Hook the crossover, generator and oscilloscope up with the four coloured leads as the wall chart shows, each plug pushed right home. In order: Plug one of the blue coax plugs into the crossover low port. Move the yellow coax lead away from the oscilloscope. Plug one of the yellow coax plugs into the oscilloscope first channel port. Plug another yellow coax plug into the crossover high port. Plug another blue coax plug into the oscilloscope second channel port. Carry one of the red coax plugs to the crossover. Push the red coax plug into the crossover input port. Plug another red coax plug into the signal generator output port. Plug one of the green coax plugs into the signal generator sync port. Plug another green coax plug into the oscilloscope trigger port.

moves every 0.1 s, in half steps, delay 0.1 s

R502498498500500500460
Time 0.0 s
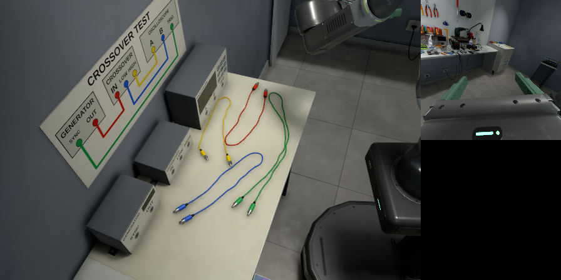C553 R611643469594516530533468411110e591566402

R494502493500496500460
R483508487502492502460
R471514477502486502460
R460518472502478502460
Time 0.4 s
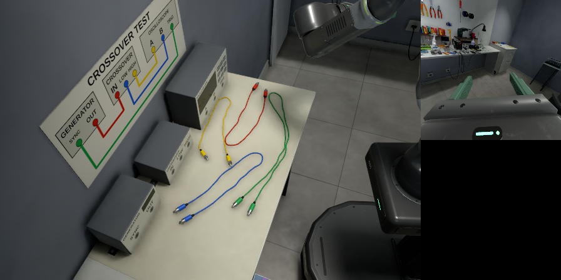C553 R606646465591516537541470414058e589566400

R448524464503472504461
R438528457501468504500
R434530456501464504500
R434530456499464506500
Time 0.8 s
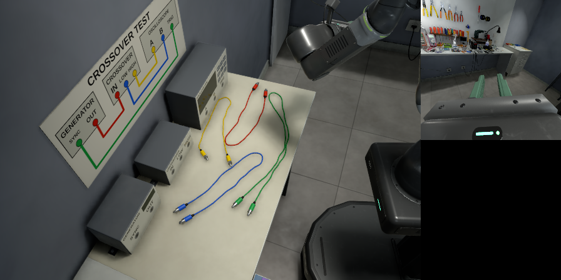C553 R594651458581518556559471425028e584565392

R434530456497464507500
R434528458497464507500
R434528458497464507500
R436530458495466505500
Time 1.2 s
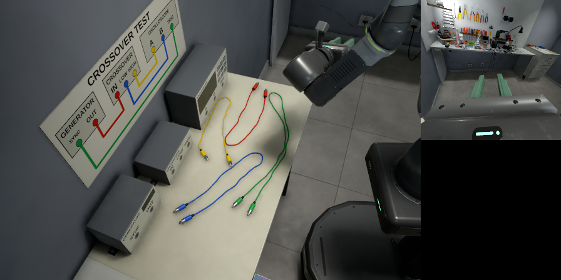C553 R580658449562522576578474444028e580565383

R434530458493464506500
R434530458491464506500
R434528456491466506500
R434530456491466504500
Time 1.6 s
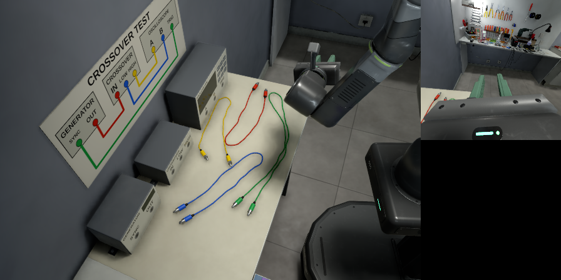C553 R565664440539528588591474468028e577565375

R432530457489464504500
R432530455486466503500
R430530455486466503500
R428530456486466501500
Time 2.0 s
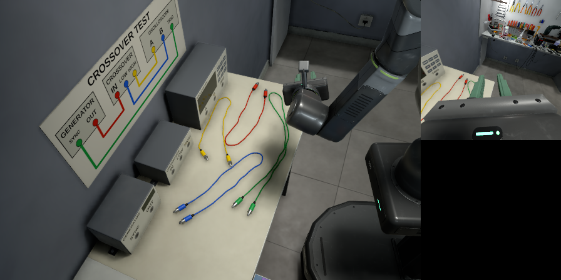C553 R548672429512538592597474498028e575566370

R430532455484466499500
R429532453483468497500
R430532455483468497500
R430530455481468496500
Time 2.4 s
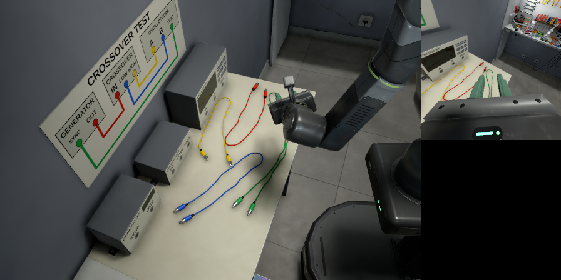C553 R534678420494548588594474521028e573567366

R432530457480468494500
R434530456482470493500
R436530458482470491500
R437528460482470491500
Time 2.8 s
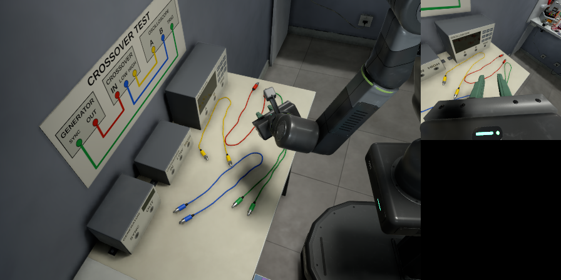C553 R519685410478560577585473546028e571568365

R441528461482470491500
R441528461483470489500
R443526463483468489500
R445526462484468491500
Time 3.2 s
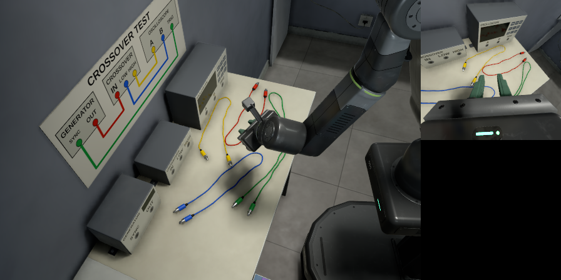C553 R506691402467571562570474567028e568570365

R448524466484470491500
R450524465484470491500
R452524467484468493500
R452524467484468493500
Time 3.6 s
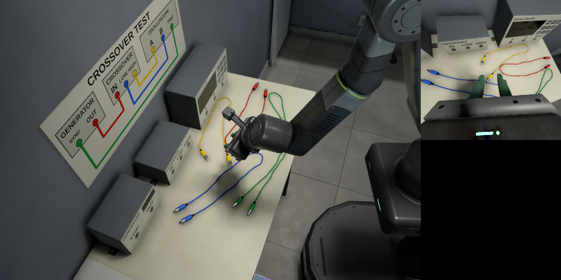C553 R494697394460580545551478583028e564572366

R452522467485468495500
R454522466485466497500
R457522470485466497500
R457522470485466499500
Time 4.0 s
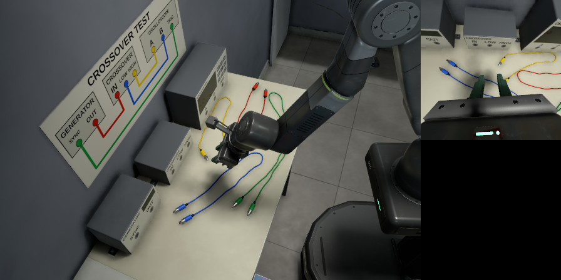C553 R484702387454585525528487595028e559576369

R459522470486466501500
R460522472486466501500e472524514
R460520472486466503500e472528504
R461520469489466506500e471528506
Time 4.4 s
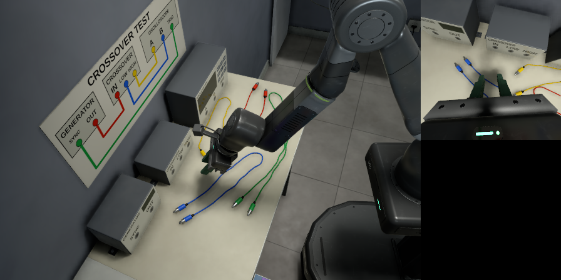C553 R475708381450586504503497600028e553581371

R464520473490466510500
R465518477490468512500
R467518478491470514500
R471518477491472514500
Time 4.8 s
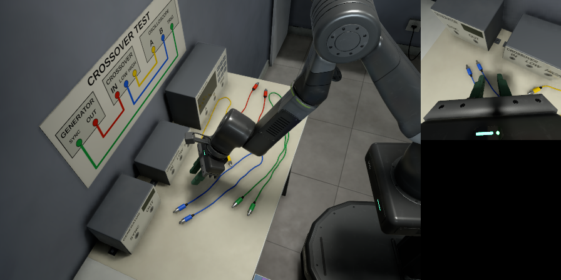C553 R466713375443581483476504597028e547588374

R473518477491472516500
R473518479493474518500
R476516482493476518500
R480516484494478520500
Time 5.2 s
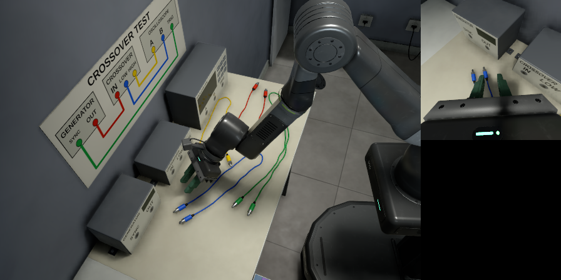C553 R461716371439573469459505591028e541595377

R483514487496482519500
R485512489497486515500
R490506490498488513500
R494504493498492511500
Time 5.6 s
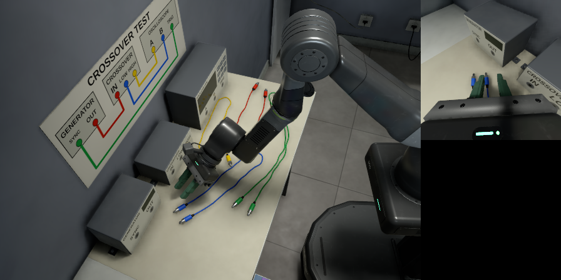C553 R457719368435565460448501586028e536601379

R497502496499496506500
R500502498499496504500
hold
R502500498
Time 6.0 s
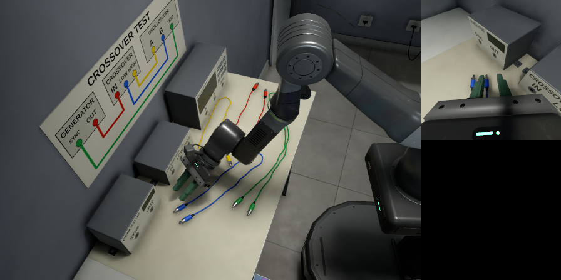C553 R456720368434562457446500584028e535603379

hold
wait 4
R502496500
hold
R504498499
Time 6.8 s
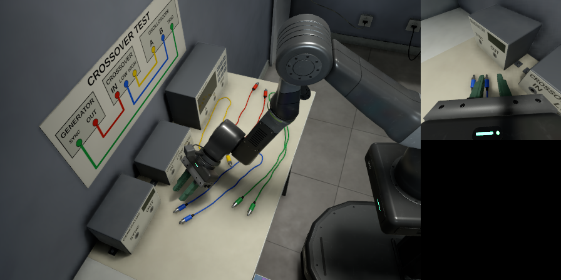C553 R456720368434562457446500584028e535603379

hold
R502498500
R502504498
R505528485
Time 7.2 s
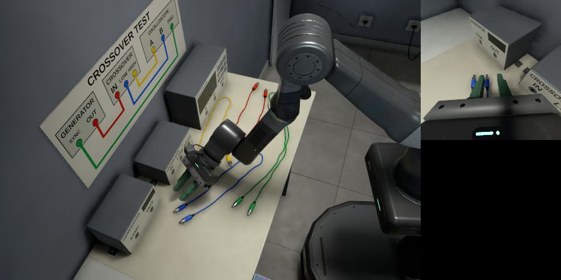C553 R457720368434562457446500584028e535603379

R507550474
R504548479
R500534492
R500520498
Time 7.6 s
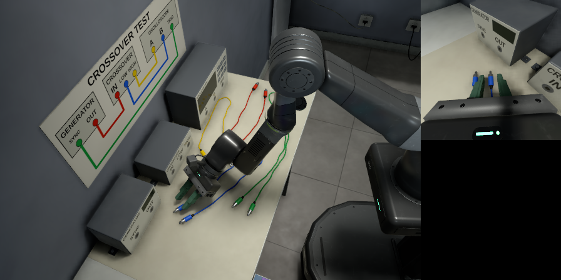C553 R457729364434562457446500584028e531610376

R498510498
hold
R502500500
hold
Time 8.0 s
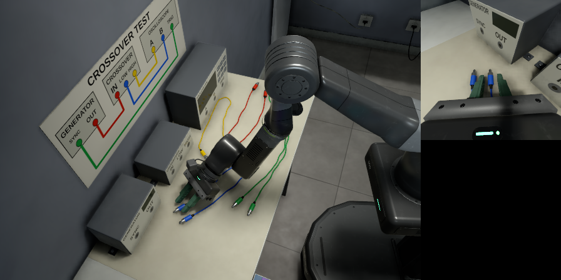C553 R457731364434562457446500584028e530612376

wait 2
R502500500
R502504500
R502504500
R502504500
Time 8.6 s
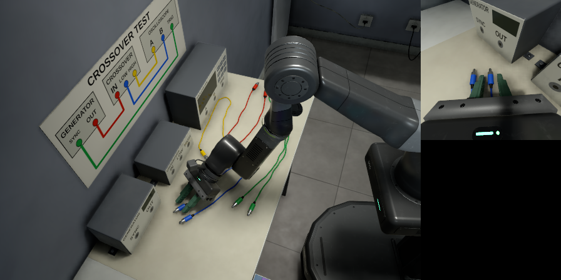C553 R457732364434562457446500584028e529612376

R502502500
R502504500
R500506500
R502498500
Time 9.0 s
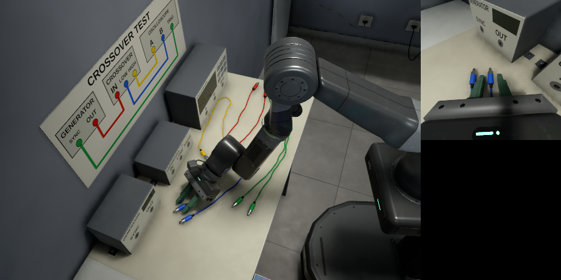C553 R457732364434561457446500584028e529613376

hold
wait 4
R500498500500500500472
hold
hold
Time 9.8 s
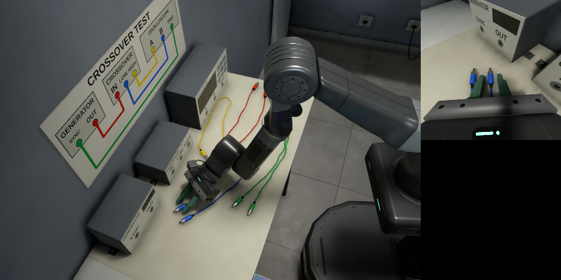C553 R457732364434562457446500584028e529613376

hold
hold
hold
R502498500500502500500
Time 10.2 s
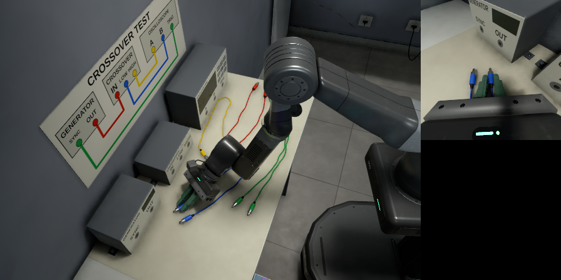C553 R457732364434562457446500584013e529613376

R503488504500506500500
R506478507498512500500
R509468514496518499500
R513464522493524497500
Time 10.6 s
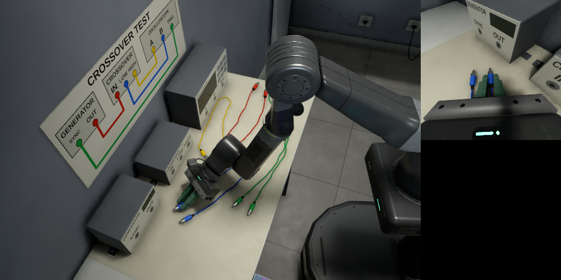C553 R457730365432562461451501587012e531609374

R517462531491530498500
R521466541489534496500
R524472548489534496500
R525478552489536496500
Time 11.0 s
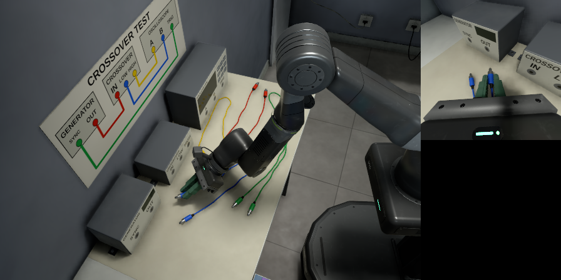C553 R461722372426561473472509596012e536601373

R525484552489536498500
R523490554489536498500
R519496555489536498500
R517500556489536498500
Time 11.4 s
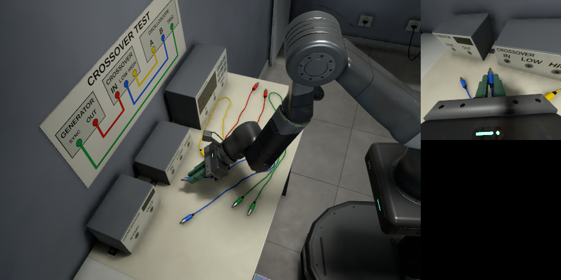C553 R466719384421561488499518598012e538597373

R513506554490536500500
R506510552490536502500
R501514543490532502500
R495514534492528502500
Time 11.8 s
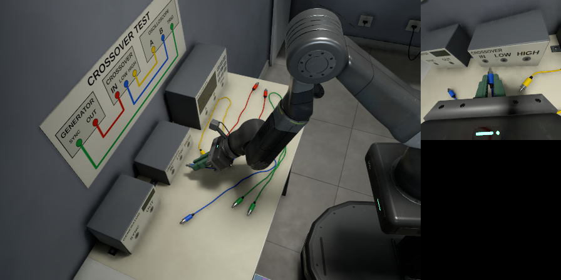C553 R468721395420560504524526594012e538599374

R491514526495520503500
R491510516496514503500
R494506511496510503500
R497502505
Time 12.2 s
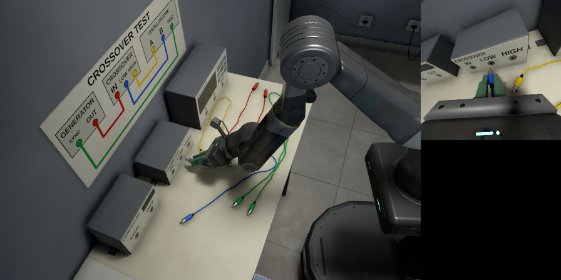C553 R466724400420559513536530588012e536602374

R500500502500502500500
hold
hold
hold
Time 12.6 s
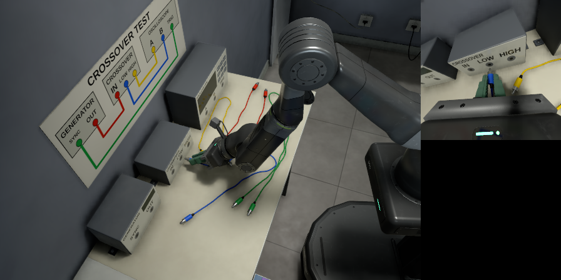C553 R465724401420559514538531587012e535602374

R494500501
R488500502
R485500505
R487500507
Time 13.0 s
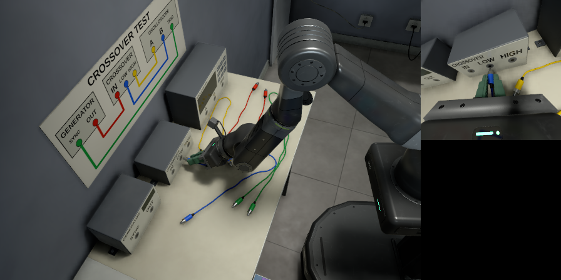C553 R463725402420559514538531587012e535603374

R487498507
R485498507
R481498508500502500500
R482498510
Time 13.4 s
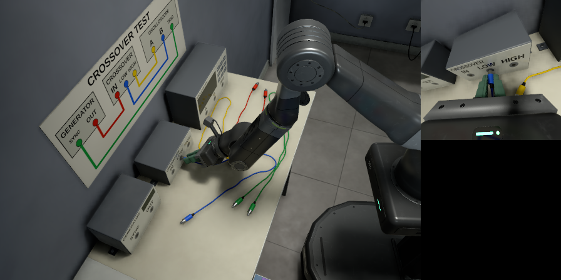C553 R460725403421559514538531587013e534603375

R480500510
R480498510
hold
R480500510
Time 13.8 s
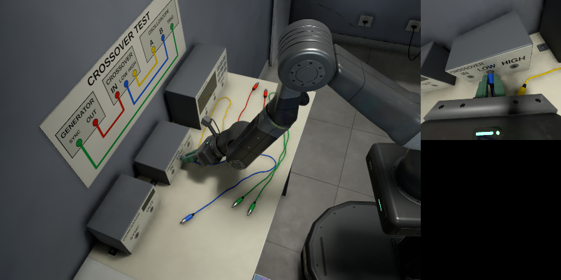C553 R460725403421560514538530587013e535604375

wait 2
R478500511
hold
R483500508
R493500506
R498500502
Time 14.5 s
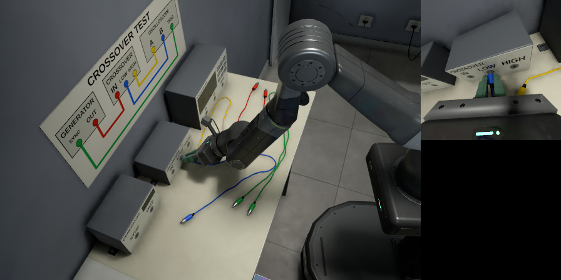C553 R460725403421560514538530587013e534604375

R502500502
hold
R502498502
hold
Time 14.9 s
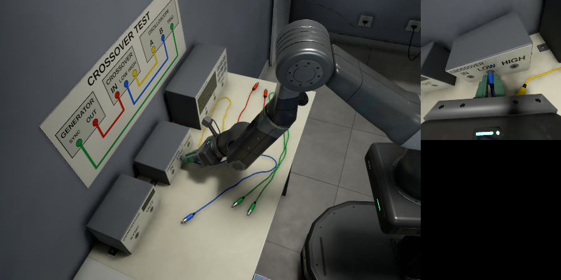C553 R460725403421559514538531587012e534604375

hold
R502498502500500500516
hold
hold
hold
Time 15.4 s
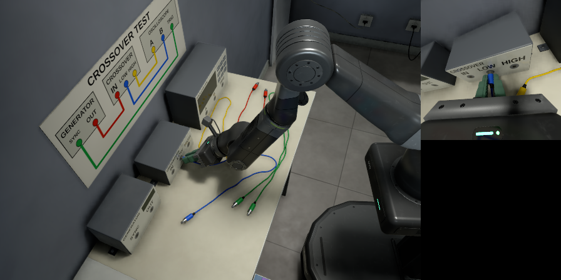C553 R460725403421559514538531587028e534603375

hold
hold
R505494497500498502500
R511484496502494502500
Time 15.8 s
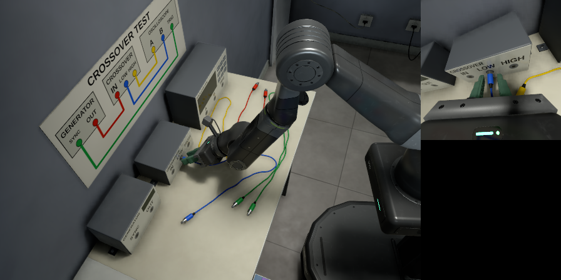C553 R460724403420559514537531587028e535603375

R520472498504488499500
R527466503506484499500
R531466512510480498500
R533472524512476498500
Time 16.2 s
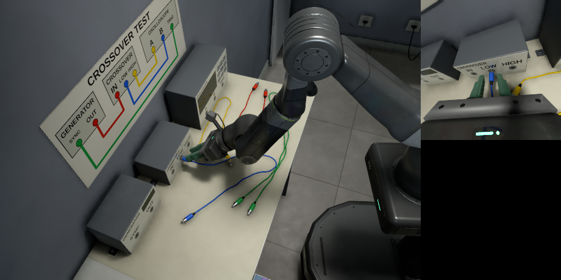C553 R465718404420559507528526593029e539597379

R531480534514472497500
R529490543514472499500
R524500548514472499500
R521512551514472499500
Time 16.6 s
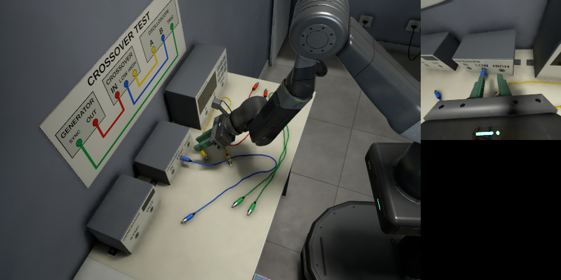C553 R471716413420560497508515598029e543596391

R515520552515470501500
R509528553515468503500
R501532547513470503500
R497532535511474502500
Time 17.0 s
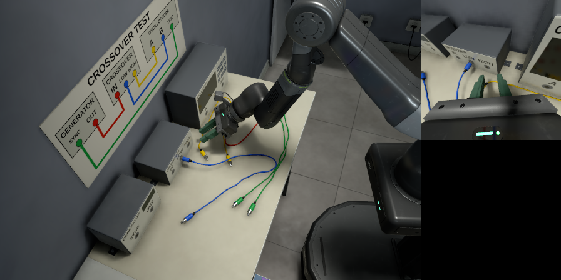C553 R472722424421560486486505599029e545603407

R494526522509480502500
R494520511504484501500
R495514505502488502500
R498508502502494502500
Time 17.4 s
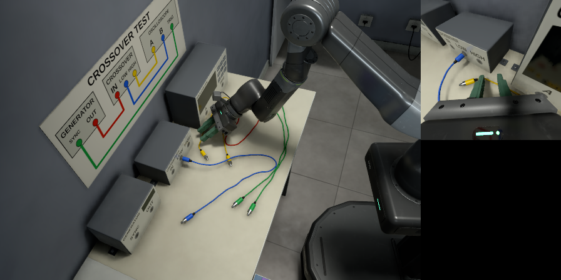C553 R471727428423560478473501596028e545609415

R500504498
hold
hold
hold
R495508497500498500500
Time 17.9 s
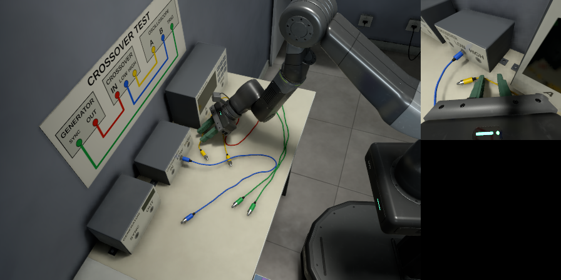C553 R471728428423560478472500596028e544610415

R491518494
R493520493
R497514496
R500506498
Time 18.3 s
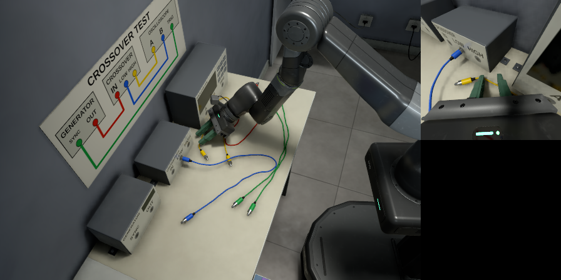C553 R469731427423560477472500596028e542614415

R500504498
hold
hold
hold
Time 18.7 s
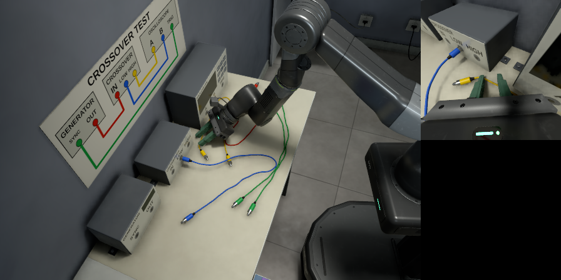C553 R469732427423560477472500596028e542614415

R502498500500500500472
hold
hold
hold
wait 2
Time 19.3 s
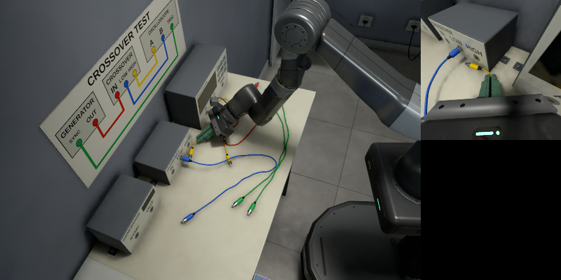C553 R469732427423560477472500596003e542614415

R505498497
R510496498500498500500
R524494499502494500500
R543492499502490498500
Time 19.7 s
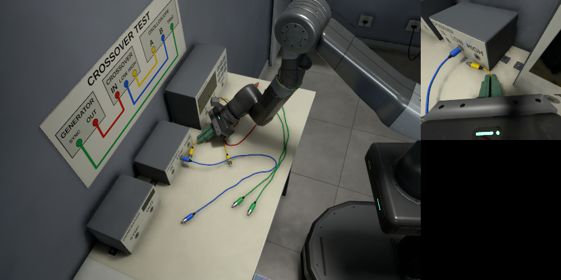C553 R470732427424560476470500596003e543614416

R557490501502486498500
R570492502502482498500
R572496502500482498500
R564496501500482498500
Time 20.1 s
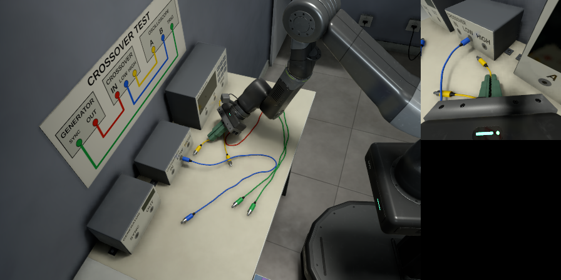C553 R483731428428562469460499592003e551610424

R549498500502486498500
R533500499502492498500
R518500498500496498500
hold
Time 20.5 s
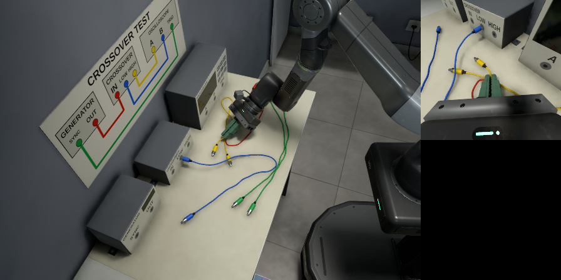C553 R492731428432563463453500588003e555609428

hold
hold
hold
R502498500500500500529
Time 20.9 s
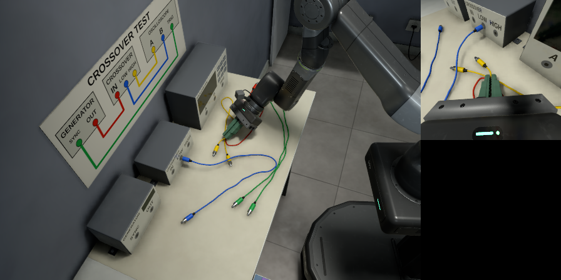C553 R493731428432563463452500588003e555609428

hold
hold
hold
hold
